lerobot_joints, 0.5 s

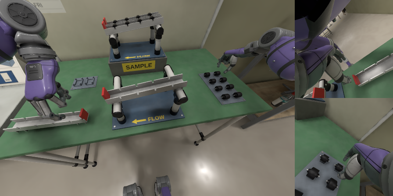R joints 80 67 -39 60 81 -61 -16, 569 -551 926, -1 1 -100, 100 0 -1, 28, tips 15 17 124, 15 77 126, 6 43 74, -10 40 66. L joints 127 49 -96 100 127 -113 -127, 395 219 1012, -1 -4 -100, 100 -5 -1, 62, tips 15 -8 124, 24 -85 126, 6 -85 125, -10 -41 66. Torso joints 407. Base. Head -11 52. Camera 169 -15 1280, 60 -12 -79, -20 -98 0
{"right_j1.pos": 80.0, "right_j2.pos": 67.0, "right_j3.pos": -38.8, "right_j4.pos": 60.5, "right_j5.pos": 80.5, "right_j6.pos": -60.8, "right_j7.pos": -16.1, "right_grip.pos": 29, "right_thumb_x.pos": 15.1, "right_thumb_y.pos": 17.1, "right_thumb_z.pos": 124.4, "right_index_x.pos": 15.3, "right_index_y.pos": 76.5, "right_index_z.pos": 125.6, "right_middle_x.pos": 5.9, "right_middle_y.pos": 43.4, "right_middle_z.pos": 74.2, "right_ring_x.pos": -9.8, "right_ring_y.pos": 40.4, "right_ring_z.pos": 65.8, "left_j1.pos": 127.3, "left_j2.pos": 49.1, "left_j3.pos": -95.7, "left_j4.pos": 99.8, "left_j5.pos": 126.8, "left_j6.pos": -113.1, "left_j7.pos": -126.7, "left_grip.pos": 65, "left_thumb_x.pos": 15.1, "left_thumb_y.pos": -8.4, "left_thumb_z.pos": 124.5, "left_index_x.pos": 23.9, "left_index_y.pos": -85.4, "left_index_z.pos": 125.5, "left_middle_x.pos": 6.5, "left_middle_y.pos": -85.4, "left_middle_z.pos": 125.1, "left_ring_x.pos": -9.9, "left_ring_y.pos": -40.6, "left_ring_z.pos": 65.7, "t1.pos": 407.1, "forward.pos": 0.0, "left.pos": 0.0, "turn_left.pos": 0.0, "pan.pos": -11.4, "tilt.pos": 52.3}

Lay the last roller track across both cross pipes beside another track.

{"right_j1.pos": 82.0, "right_j2.pos": 65.7, "right_j3.pos": -41.1, "right_j4.pos": 58.1, "right_j5.pos": 80.1, "right_j6.pos": -59.4, "right_j7.pos": -17.0, "right_grip.pos": 29, "right_thumb_x.pos": 15.0, "right_thumb_y.pos": 17.7, "right_thumb_z.pos": 124.4, "right_index_x.pos": 15.2, "right_index_y.pos": 76.1, "right_index_z.pos": 125.5, "right_middle_x.pos": 5.9, "right_middle_y.pos": 43.0, "right_middle_z.pos": 74.6, "right_ring_x.pos": -9.9, "right_ring_y.pos": 40.4, "right_ring_z.pos": 65.9, "left_j1.pos": 129.6, "left_j2.pos": 55.4, "left_j3.pos": -110.0, "left_j4.pos": 90.2, "left_j5.pos": 115.7, "left_j6.pos": -111.5, "left_j7.pos": -148.2, "left_grip.pos": 65, "left_thumb_x.pos": 15.2, "left_thumb_y.pos": -8.2, "left_thumb_z.pos": 124.4, "left_index_x.pos": 23.9, "left_index_y.pos": -85.6, "left_index_z.pos": 125.5, "left_middle_x.pos": 6.4, "left_middle_y.pos": -85.1, "left_middle_z.pos": 124.9, "left_ring_x.pos": -9.9, "left_ring_y.pos": -40.6, "left_ring_z.pos": 65.8, "t1.pos": 405.1, "forward.pos": 0.0, "left.pos": 0.0, "turn_left.pos": 0.0, "pan.pos": -11.5, "tilt.pos": 52.3}
